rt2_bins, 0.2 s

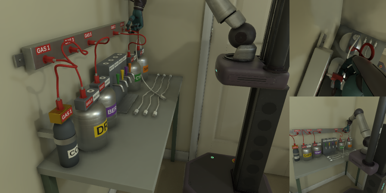R 657 -153 331, 31 73 -61, -8 -63 -78, 1, tips 18 37 105, 18 61 106, 6 45 63, -10 43 56, -22 42 51. Base. Camera 250 1084 508, 22 -88 -41, -97 -24 0

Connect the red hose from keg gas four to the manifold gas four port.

0 129 129 128 128 128 128 255 128 128 128 128 128 128 128 128 128 128 128 128 128 128 128 128 128 128
